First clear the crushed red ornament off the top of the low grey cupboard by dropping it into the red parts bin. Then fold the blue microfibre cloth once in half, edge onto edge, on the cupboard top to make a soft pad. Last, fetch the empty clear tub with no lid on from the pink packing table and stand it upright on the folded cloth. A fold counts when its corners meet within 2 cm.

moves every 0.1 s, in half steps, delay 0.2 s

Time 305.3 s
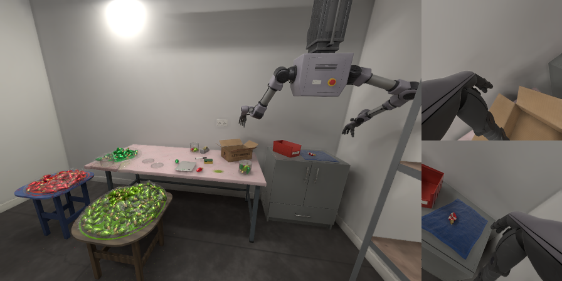C515 R824570599500600500515500599096t515488623i526605624m505606625r484606622l460602603e816479506 L599570693500600500485500401096t515512623i526395624m505394625r484394622l460398603e604525590

hold
Rm500498500
Rm500481499r501490501l500498501
Rm500456485r504458494l505476507
Rm500445462r505437467l511447495
Ri500499500m500460457r503450447l512440467
Rm500483470r501479458l507463454
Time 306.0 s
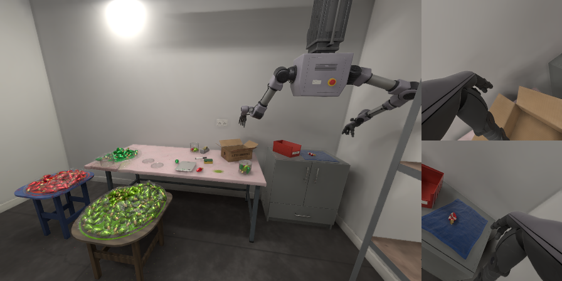C515 R824570599500600500515500599080t515488623i526605624m505560608r488561613l466573609e816479506 L599570693500600500485500401096t515512623i526395624m505394625r484394622l460398603e604525590

Rr500497480l501491466
Ri500501500m500499494r500499493l499502485
Ri500499501m500500495r500500495l500501494
R487498503t500503501i499492501 L507498497t500497501i500503501m500504500r500504500l501503501
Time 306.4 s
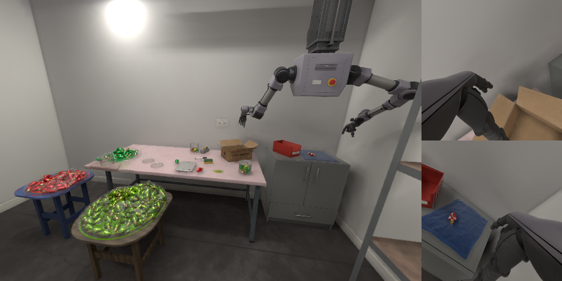C515 R824570599500600500515500599071t515488623i526604625m505543579r489540570l473537564e816479506 L599570693500600500485500401096t515512623i526395624m505394625r484394622l460398603e604525590

R469494510t500507501i499488501 L520494494t500493501i499507501m500507500r501507500l501505503
R445488517t500510501i499488500 L533492491t500490501i499510501m500510500r501510500l501507503
R425484522t500511501i499490500 L544490487t500489500i499510500m500510500r501510500l501506503
R406480526t500510500i499490500 L554486485500498500500t500495500i500504500m500501500r501506500
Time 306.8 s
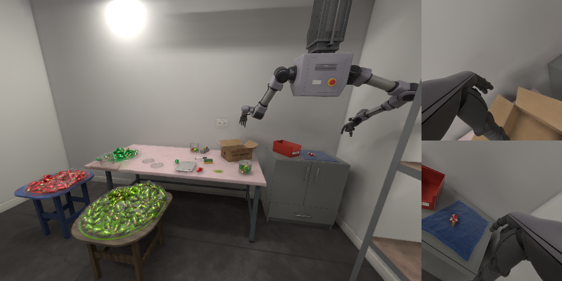C515 R818569601500600500515500599058t515495624i525593626m505543574r489540566l473538560e814483504 L603569692500600500485500401088t515505624i525402626m505401625r485401622l461403606e606526588

R400480527t500510500i499490500 L561482483t500487501i500505501m500504500r500505500l501505502
R397476531t500511500i500495500 L569480483t500497500i500501500m500502500r500501500l500499499
R393476532t500510500i500496500 L572480479i500502500m500505500r500503500l500501500
R395478530t500505500i499493500r500500499l500500499 L572482481498498500500i500501499m500504500l500502501
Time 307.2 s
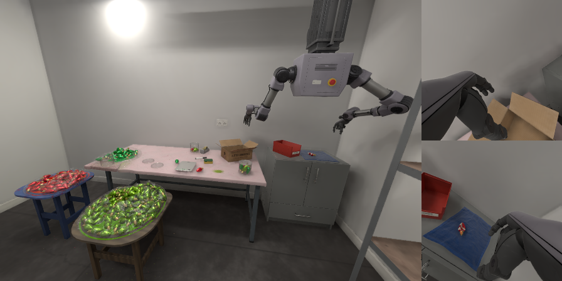C515 R800565606500600500515500599042t515506625i524582626m505543574r489540566l473538560e803500501 L614566689500600500486500401072t515494625i525409626m505406625r485408622l463409608e612529586

R393478530t501517498i498479496m500500497r500500497l500500498 L570482481t500494500i500501500m500502500
R401480529t500499500i500500499m500501500r500501500l500500499 L563482483t501478499i499509501m500505500
R408482527t499500500i501504500m500500501r500500501l500500501 L557484484500500500500t500501500i500501500m500501500
R417484523t499494501i501511502 L552486487
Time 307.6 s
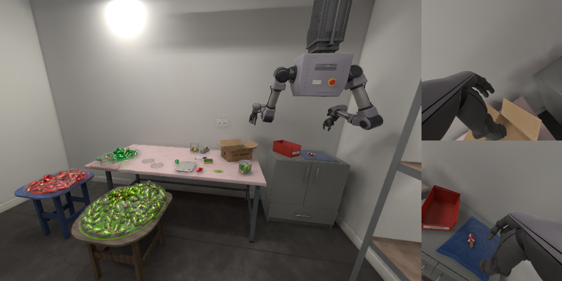C515 R778560613501600500515499599021t516520624i522567624m505544573r489540564l473538558e771529508 L629562685500600500487500401067t515492625i524410626m505410625r485410622l463410609e625532583

R430486519t500498500 L544490487
R452490512 L530492492m500499500
R478496505
R496500501 L502500498
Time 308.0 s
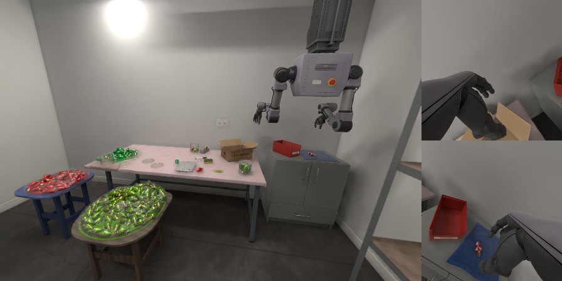C515 R762557618500600500515500599031t515515625i523578626m505544574r489540566l473538560e737538522 L639559682500600500487500401069t515495625i524411626m505411625r485410622l463410609e635533581

hold
L500500500500498500500
B500500497
B500500491
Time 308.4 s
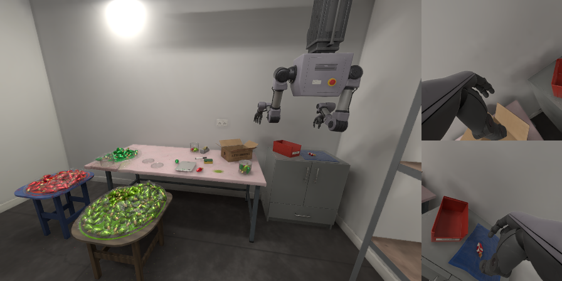C515 R761557618500600500515500599032t515514624i523578626m505544574r489540566l473538560e731538524 L640559682500600500488500401070t515495624i524411626m505411625r485410622l463410609e637533580

B499501481
B498502471
B498502461
B498502452
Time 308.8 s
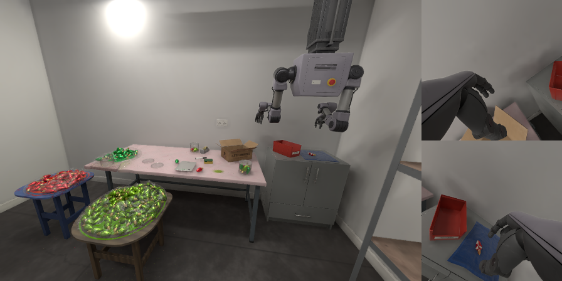C515 R764557615500600500519500598032t515514624i523578626m505544574r489540566l473538560e731538523 L645559683500600500484500401070t515495624i524411626m505411625r485410622l463410609e638533581

B498503444
B497503439
B497503432
B497503425
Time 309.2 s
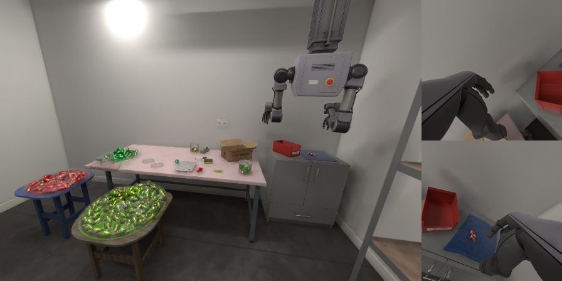C515 R774557601500600500533500594032t515514624i523578626m505544574r489540566l473538560e728538516 L666559686500600500470500405070t515495624i524411626m505411625r485410622l463410609e645533586

B497504421
B497504420
B496504418
B496504417
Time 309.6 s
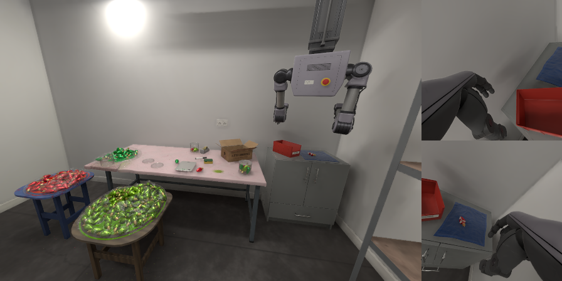C515 R786557575500600500555500583032t515514624i523578626m505544574r489540566l473538560e720538502 L704559684500600500447500415070t515495624i524411626m505411625r485410622l463410609e659533593

B496504418
B497504418
B497504421
B497504427
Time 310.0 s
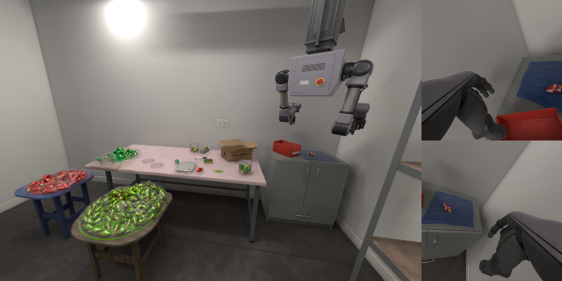C515 R792557547500600500574500567032t515514624i523578626m505544574r489540566l473538560e710538493 L738559673500600500428500430070t515495624i524411626m505411625r485410622l463410609e672533596

B497504433
B497503438
B498502444
B498502452
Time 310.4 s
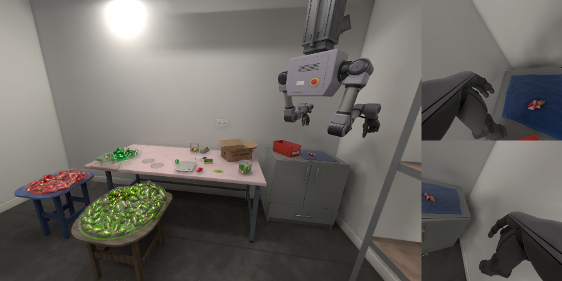C515 R791557526500600500585500553032t515514624i523578626m505544574r489540566l473538560e702538488 L761559660500600500417500445070t515495624i524411626m505411625r485410622l463410609e681533596

B498502462
B499502472
B499501480
B500500490
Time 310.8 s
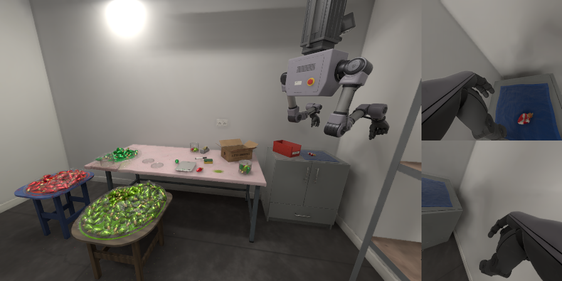C515 R788557510500600500591500541032t515514624i523578626m505544574r489540566l473538560e694538485 L777559646500600500410500457070t515495624i524411626m505411625r485410622l463410609e691533594

hold
hold
hold
hold
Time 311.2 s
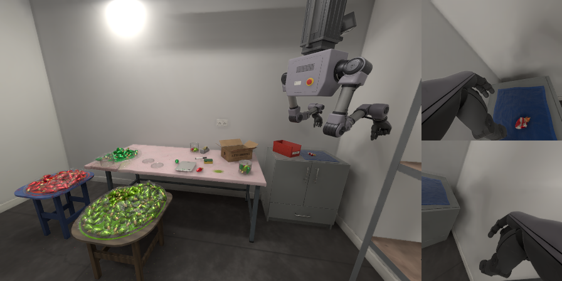C515 R788557508500600500592500539032t515514624i523578626m505544574r489540566l473538560e693538484 L779559645500600500409500458070t515495624i524411626m505411625r485410622l463410609e692533594

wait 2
R500506500e500506500 L500506500e500506500
R500516500e500516500 L500516500e500516500
R500526500e500526500 L500526500e500526500
R500534500e500536500 L500534500e500536500
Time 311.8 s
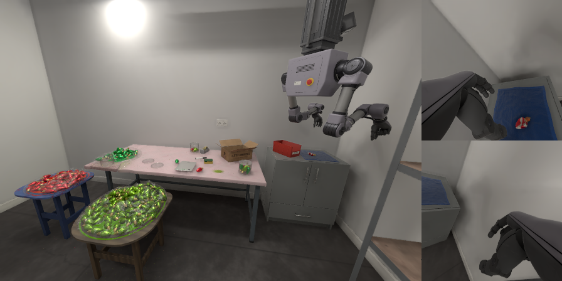C515 R788558508500600500592500539032t515514624i523578626m505544574r489540566l473538560e693540484 L779560645500600500409500458070t515495624i524411626m505411625r485410622l463410609e692534594

R500542500e500542500 L500542500e500542500
R500550500e497544497 L500552500e498546500
R500552500e497542497 L500552500e498544500
R500550500e497542497 L500550500e498544500
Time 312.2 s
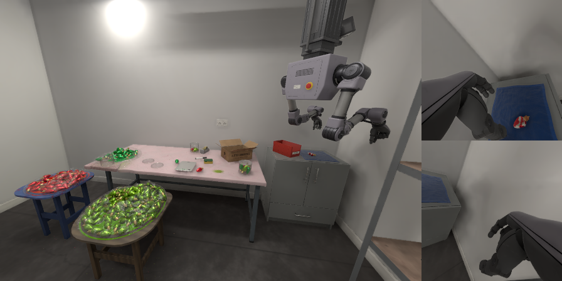C515 R788566508500600500592500539032t515514624i523578626m505544574r489540566l473538560e693548484 L779568645500600500409500458070t515495624i524411626m505411625r485410622l463410609e692542594

R500546500e498542500 L500544500e498544500
R500542500e500542500 L500542500e500542500
R500538500e500542500 L500538500e500540500
R500540500e500540500 L500540500e500540500
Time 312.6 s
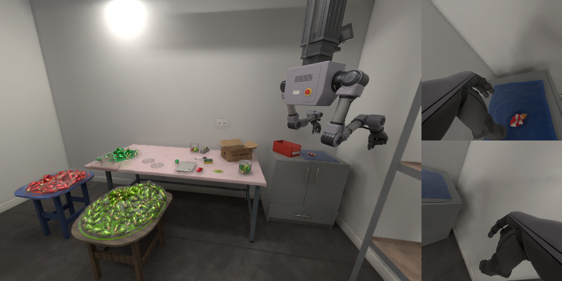C515 R788576508500600500592500539032t515514624i523578626m505544574r489540566l473538560e692557484 L779579645500600500409500458070t515495624i524411626m505411625r485410622l463410609e691552594

R500542500e500542500 L500540500e500542500
R498542500e500542500 L500542500e500542500
R500540500e500542500 L500540500e500542500
R500540500e500542500 L500540500e500542500
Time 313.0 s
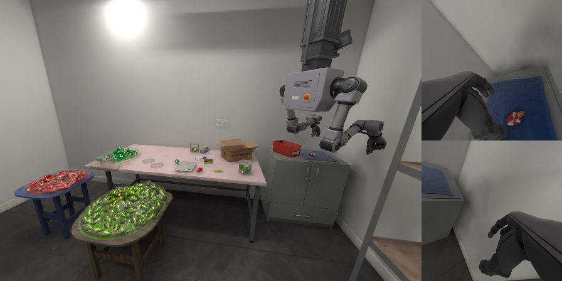C515 R788585508500600500592500539032t515514624i523578626m505544574r489540566l473538560e692565484 L779587645500600500409500458070t515495624i524411626m505411625r485410622l463410609e691560594

R500542500e500542500 L500542500e500542500
R500540500e500542500 L500540500e500542500
R500542500e500542500 L500542500e500542500
R500542500e500542500 L500542500e500542500
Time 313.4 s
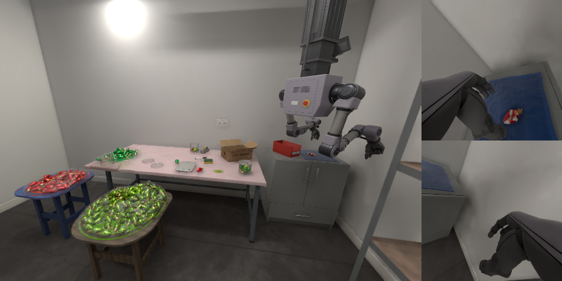C515 R788593508500600500592500539032t515514624i523578626m505544574r489540566l473538560e692572484 L779595645500600500409500458070t515495624i524411626m505411625r485410622l463410609e691567594

R500542500e500542500 L500542500e500542500
R500542500e500544500 L500540500e500542500
R500542500e500544500 L500542500e500542500
R500540500e500542500 L500540500e500542500
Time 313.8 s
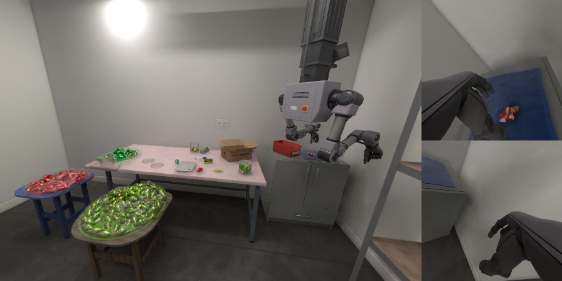C515 R788601508500600500592500539032t515514624i523578626m505544574r489540566l473538560e692581484 L779604645500600500409500458070t515495624i524411626m505411625r485410622l463410609e691576594

R500540500e500542500 L500542500e500542500
R500540500e500542500 L500542500e500542500
R500538500e502542500 L500538500e502540500
R500536500e503544503 L500534500e502542500
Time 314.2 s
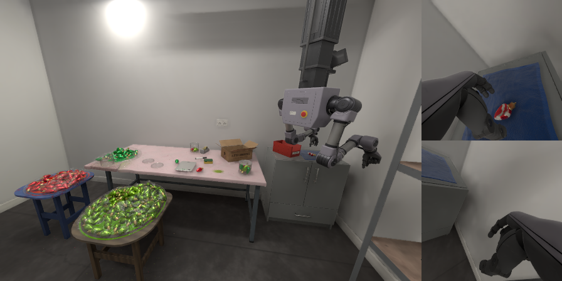C515 R788611508500600500592500539032t515514624i523578626m505544574r489540566l473538560e692592484 L779614645500600500409500458070t515495624i524411626m505411625r485410622l463410609e691587594

R500526500e505538503 L500524500e504536501
R500514500e503522503 L500514500e502520500
hold
hold
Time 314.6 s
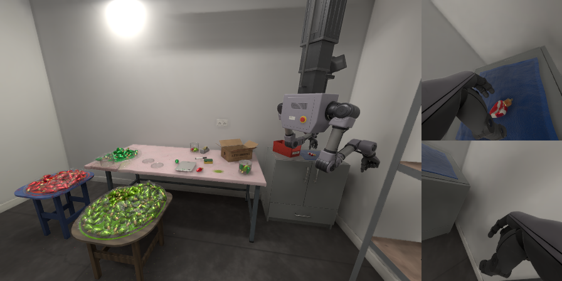C515 R788618508500600500592500539032t515514624i523578626m505543574r489540566l473538560e693600484 L779620645500600500409500458070t515495624i524411626m505411625r485410622l463410609e692594594

hold
R500502500 L500504500
hold
L503506505t500498500i500501500m500502500r500502500l500502501
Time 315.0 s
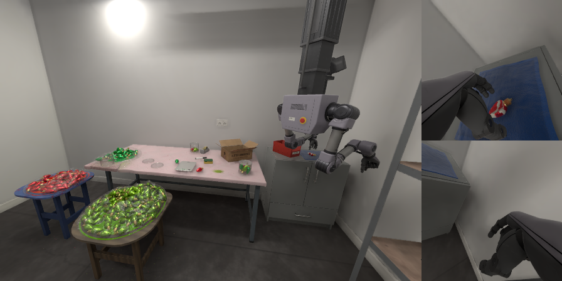C515 R788618508500600500592500539032t515514624i523578626m505544574r489540566l473538560e693600484 L779620645500600500409500458070t515495624i524411626m505411625r485410622l463410609e692594594

L513520515500498500500t500499500i500499500m500501500r500504500l501504501
L525538528t500486500i500506500m500504500
L530552533500496500500t500499500i500501500m500502500r500501500l500501500
L525560528t500497500i500501500r500501500
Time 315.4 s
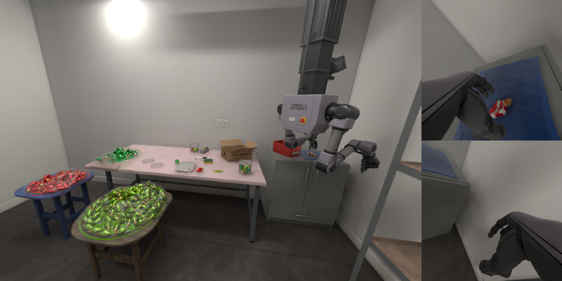C515 R788618508500600500592500539032t515514624i523578626m505544574r489540566l473538560e693600484 L781623647500600500409500458068t515494624i524411626m505412625r486413622l464414610e693593596

L513560515t500504500i500501500m500501500
L505558507
L500546502i500501500l500501500
L500532500
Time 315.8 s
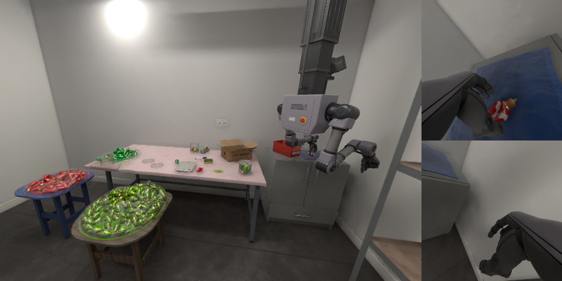C515 R788618508500600500592500539032t515514624i523578626m505544574r489540566l473538560e693600484 L785634652499600500410499457061t515490625i524414626m505414625r486414622l464414610e695592599

hold
L500504498
hold
hold
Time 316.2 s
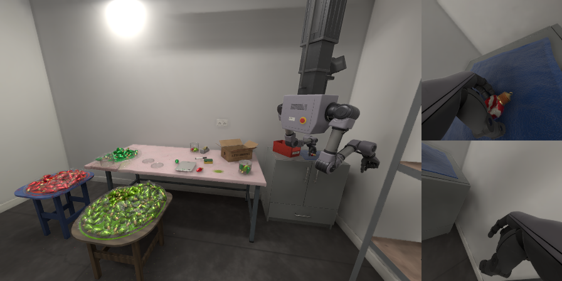C515 R788618508500600500592500539032t515514624i523578626m505544574r489540566l473538560e693600484 L785641652500600500410500456062t515491625i524415626m505415625r486414622l464415610e695592599

Lt500499500i500502500m500502500r500502500l500501500
Lt500496500i500504500m500505500r500505500l501504500
Lm500505500
Lt500496500i500504500m500505500r500505500l501503500
Lt500496500i500505500m500505500r500505500l501503500
Li500505500m500505500r500505500l501503500
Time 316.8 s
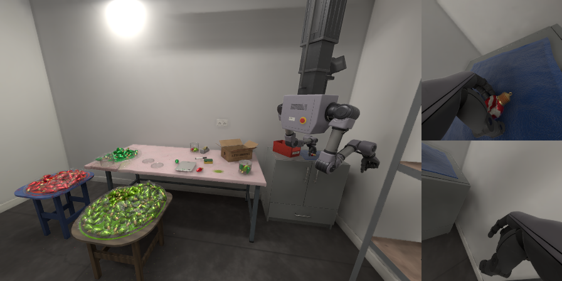C515 R788618508500600500592500539032t515514624i523578626m505544574r489540566l473538560e693600484 L786641652500600500410500456055t515488625i524418626m505419625r486419622l465419610e695592599

Lt500496500i500505500m500505500r500505500l501503500
Lt500496500i499506500m500505500r500505500l501503500
Lt500496500i499506500m500505500r500505500l501503500
Lt500495500i499506500m500505500r500505500l501503500
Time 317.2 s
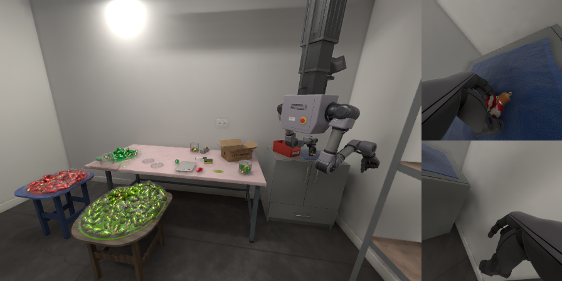C515 R788618508500600500592500539032t515514624i523578626m505544574r489540566l473538560e693600484 L786641652500600500410500456044t515484625i523424626m505425625r487425622l466422610e695592599

Lt500495500i499506500m500505500r500505500l501503500
Lt500495500i499506500m500505500r500505500l501503500
Lt500499500i500502500m500505500r500505500l501503500
Lt500495499i500504499m500502499r501506500l501505500
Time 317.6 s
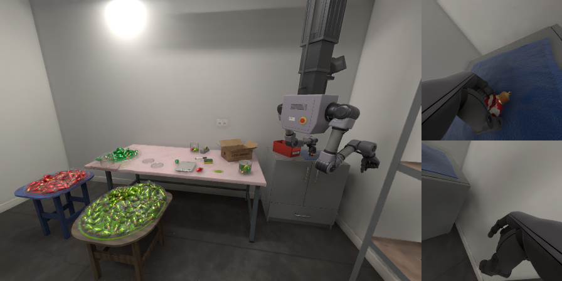C515 R788618508500600500592500539032t515514624i523578626m505544574r489540566l473538560e693600484 L786641652500600500410500456034t515480625i522431626m505431625r487431622l466426610e695592599

Lt501490498i499507498m500503499r501506500l502508500
Lt501485497i499509498m500504498l502509500
Lt501485497r500502499
Lr500503499
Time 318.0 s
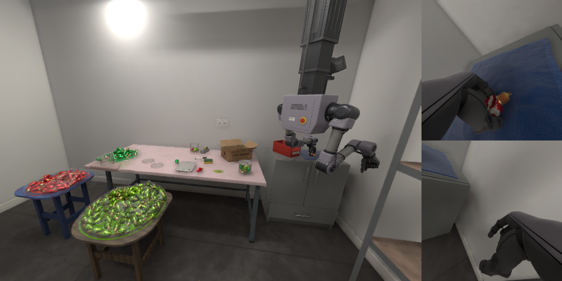C515 R788618508500600500592500539032t515514624i523578626m505544574r489540566l473538560e693600484 L786641652500600500410500456032t515479625i522433626m505433625r488437622l468434610e695592599

hold
Lr500502499
hold
L500494502
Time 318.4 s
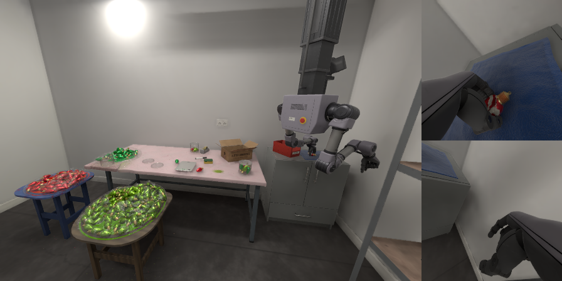C515 R788618508500600500592500539032t515514624i523578626m505544574r489540566l473538560e693600484 L786641652500600500410500456031t515479625i522433626m505433625r488438622l469438610e695592599

L496472501500498500500
L489446504500496500500
L476424507500490500500
L461414512500484500500
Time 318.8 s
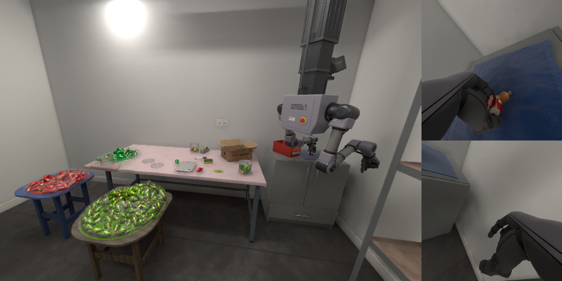C515 R788618508500600500592500539032t515514624i523578626m505544574r489540566l473538560e693600484 L785637652500600500410500456031t515478625i522433626m505433625r488437622l469438610e695592599

L448408515500480500500
L438408519500478502500
L434412522498476502500
L427418523498474502500
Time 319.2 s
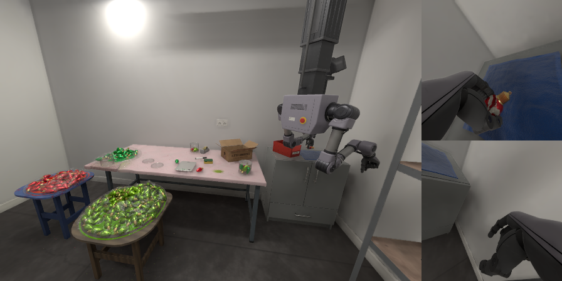C515 R788618508500600500592500539032t515514624i523578626m505544574r489540566l473538560e693600484 L776619655500600501416501445031t515478625i522433626m505433625r488437621l469438610e691594600

L414432526500474502500
L403452530500474500500
L395474532500474500500
L390490535500476502500
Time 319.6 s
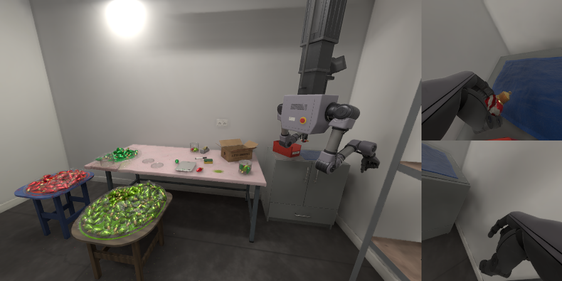C515 R788618508500600500592500539032t515514624i523578626m505544574r489540566l473538560e693600484 L757602661501600500430500429031t515478625i522433626m505433625r488437621l469438610e679595608

L390500535500476502500
L392508534500478502500
L406526528500480500500
L423544522500482500500
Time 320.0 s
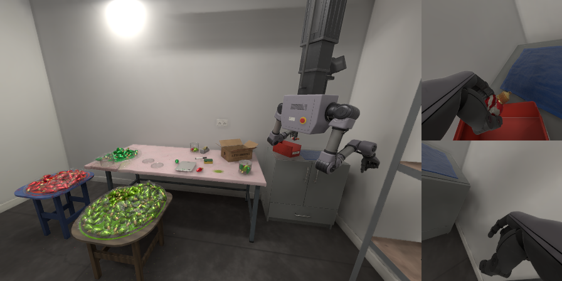C515 R788618508500600500592500539032t515514624i523578626m505544574r489540566l473538560e693600484 L737601667500600500442500419031t515478625i522433626m505433625r488437621l469438610e659593620

L452560512498488500500
L476566507498492500500
L493558503
L500546500
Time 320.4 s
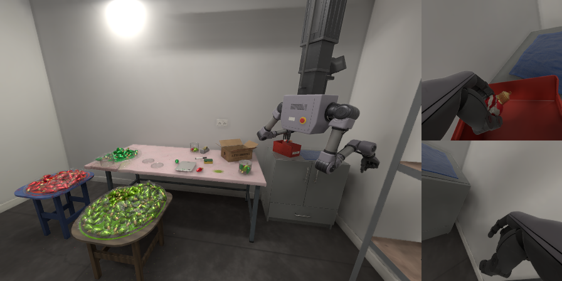C515 R788618508500600500592500539032t515514624i523578626m505544574r489540566l473538560e693600484 L722612672500600500451500413031t515478625i522433626m505433625r488437621l469438610e633584628

L500524498
L500508500
hold
hold
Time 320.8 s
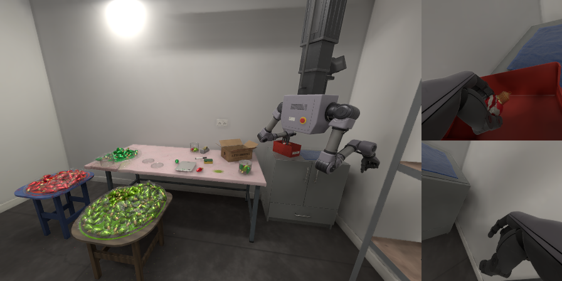C515 R788618508500600500592500539032t515514624i523578626m505544574r489540566l473538560e693600484 L722619671500600500452500412031t515478625i522433626m505433625r488437621l469438610e634587623

Lt500491499i500506499m500502500r500501500
Lt500498500i500501500m500501500r500501500
Lt500501500i500499500m500499500r500499500
Ll500499500
Li500499500m500499500r500499500l500498500
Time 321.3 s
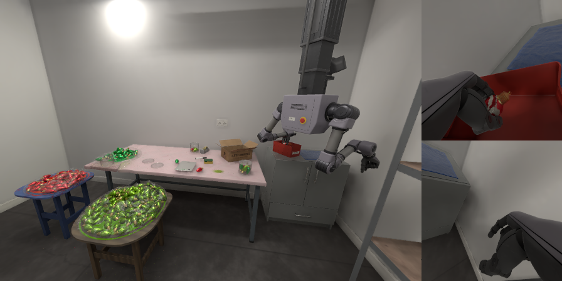C515 R788618508500600500592500539032t515514624i523578626m505544574r489540566l473538560e693600484 L722619672500600500452500412032t515479625i522432626m505433626r488437622l469438610e634587623

Lt500501500i500499500m500499500r500498500
Lt500503500i500496500m500496500r500496500l499496500
Lt500507500i501491500m500492500r499490500l498492500
Lt500508500i501489500m500489500r499488500l498489500
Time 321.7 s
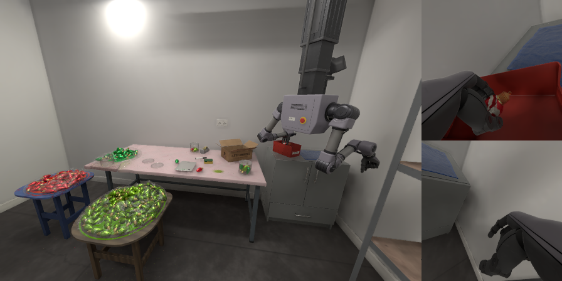C515 R788618508500600500592500539032t515514624i523578626m505544574r489540566l473538560e693600484 L722619672500600500452500412035t515481625i522430626m505431626r488435622l468436610e634587623

Lt500508499i501491499m500490499r499488500l497487500
Lt500504499r499491500l498489500
Lt500501500m500497500l498492499
Lt500499500
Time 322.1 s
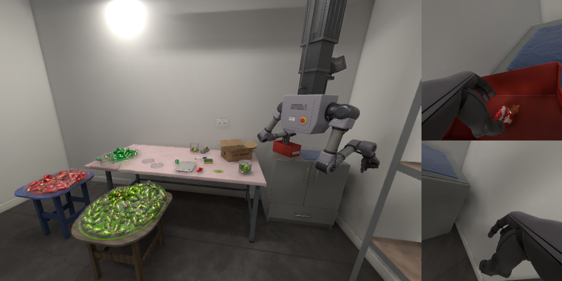C515 R788618508500600500592500539032t515514624i523578626m505544574r489540566l473538560e693600484 L722619672500600500452500412056t515490624i524419626m505419625r486421622l466422610e634587623

Ll500499500
Lt500499500
hold
L500494500
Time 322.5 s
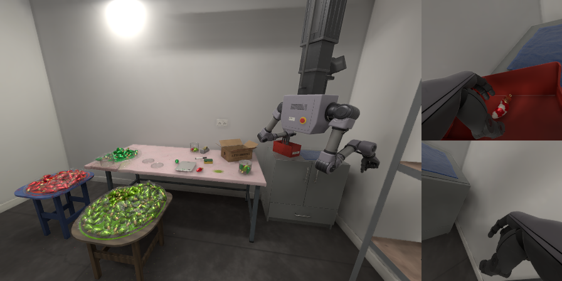C515 R788618508500600500592500539032t515514624i523578626m505544574r489540566l473538560e693600484 L722619672500600500452500412057t515490624i524418625m505417625r486418622l464417609e634587623

L503476497
L507458495
L510444494
L510436492
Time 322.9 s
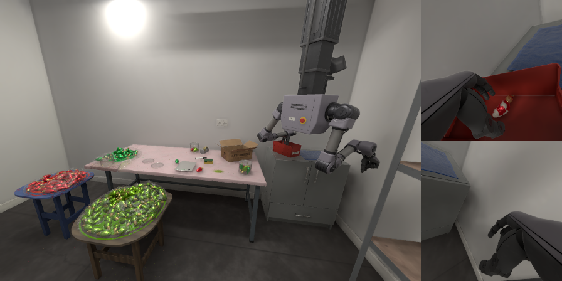C515 R788618508500600500592500539032t515514624i523578626m505543574r489540566l473538560e693600484 L723615671500600500452500412057t515489624i524418625m505417625r486418622l464417610e635586625

L508436492
L508448493
L505472497
hold
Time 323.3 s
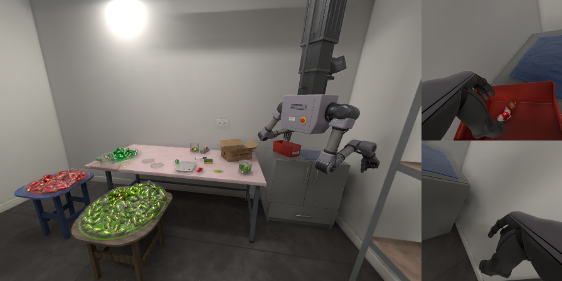C515 R788618508500600500592500539032t515514624i523578626m505544574r489540566l473538560e693600484 L724604670500600500452500412057t515489624i524418625m505417625r486418622l464417610e637584630

hold
hold
hold
Lt500503501i500495501m500508498r500502499
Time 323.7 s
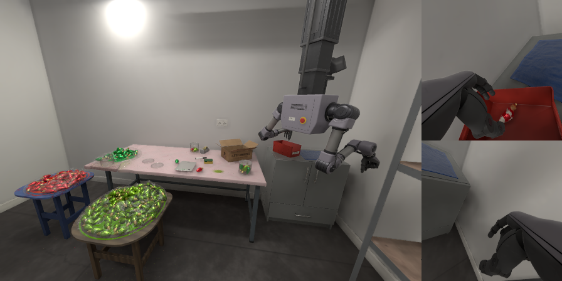C515 R788618508500600500592500539032t515514624i523578626m505544574r489540566l473538560e693600484 L725600669500600500452500412057t515489624i524418625m505417625r486418622l464417610e639584631

Lt500511501i501488501m500526485r501518493l502510500
Lt500518500i502482500m500536466r503535476l507533489
Lt500519498i501484498m500526460r502537453l508543468
Li501490498m500512467r501522454l506530457
Lr500506472l501510464
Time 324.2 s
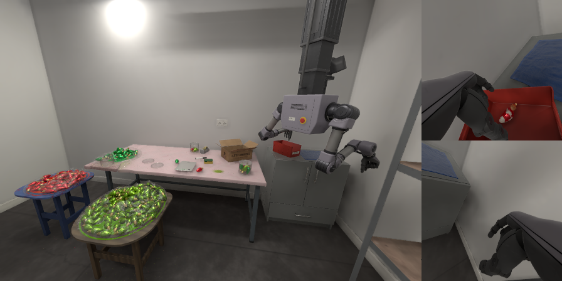C515 R788618508500600500592500539032t515514624i523578626m505544574r489540566l473538560e693600484 L725601669500600500452500412063t515504625i525402626m505450600r488447605l470443604e639584631

Lm500501492r500500491l500501484
Lr500500497l500501494
R502500502 L507498504t500498500i499507501r500500499l500500497
R508502510503500503500 L528496514500506502500t500495501i499510501
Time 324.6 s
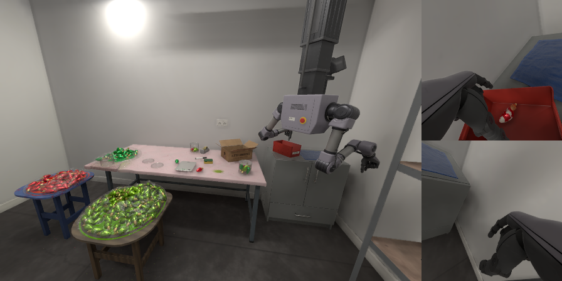C515 R788618508500600500592500539032t515514624i523578626m505544574r489540566l473538560e693600484 L725601669500600500452500412072t515512623i526395624m505456575r489460567l473463563e639584631

R514504520505502503500 L554494524500512502500t500492501i499511501
R521504525507502504500 L580496526497518503500t500490501i499510500
R522506529509502506500 L594502519497522503500t500489500i499510500
R526508532511500506500 L606512503497526503500t500489500i499511500
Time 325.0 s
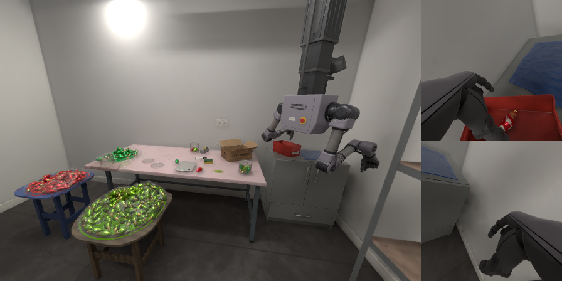C515 R790619512498600503592501538032t515514624i523578626m505544574r489540566l473538560e696600487 L735600673498600499445498417057t515504624i525408626m505456574r489460566l473462560e653588629

R529508537513502507500 L609520489499530504500t500489500i499505500
R530508539515502507500 L604524476500530502500t500494500i500505500
R529510543515502507500 L601530467500530502500t500495500i500504500
R530510541515502507500 L595532460502528500500t500497500
